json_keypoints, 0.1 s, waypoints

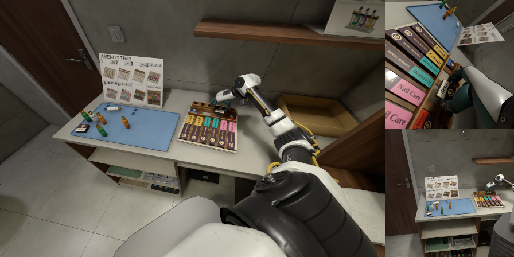R 489 -502 84, 13 -13 -98, 71 70 0, 47, tips 16 17 125, 22 79 127, 4 78 127, -10 40 66, -21 39 60. Base. Head -32 47. Camera 81 -48 579, 55 -36 -76, -52 -85 2
{"arm": {"points": [473.7, -485.8, 201.8, 465.1, -524.9, 83.9, 512.7, -478.3, 83.8], "thumb": [16.4, 16.9, 124.9], "index": [21.5, 78.5, 126.5], "middle": [4.0, 78.4, 127.0], "ring": [-9.8, 40.1, 66.1], "little": [-21.3, 39.1, 60.0]}, "base": [0.0, 0.0, 0.000], "head": [-0.551, 0.815]}

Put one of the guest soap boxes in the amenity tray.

{"arm": {"points": [474.2, -484.8, 190.0, 470.4, -518.7, 72.1, 507.4, -482.8, 71.8], "thumb": [16.4, 22.0, 124.5], "index": [21.3, 75.7, 126.3], "middle": [4.3, 75.7, 126.7], "ring": [-9.8, 40.1, 64.3], "little": [-21.0, 39.1, 60.0]}, "base": [0.2, 0.0, 0.000], "head": [-0.547, 0.816]}
